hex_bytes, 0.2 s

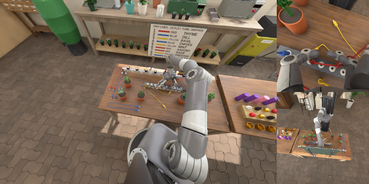R 300 794 479, 2 77 -63, -99 -6 -10, 21, tips 0 -23 158, 30 131 151, 0 21 160, -30 125 157. Base. Head 35 61. Camera 857, 0 87 49, 100 0 0

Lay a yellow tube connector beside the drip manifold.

8627F07B686F7DB876DCA800800800800800800800800800800800800800800800800800
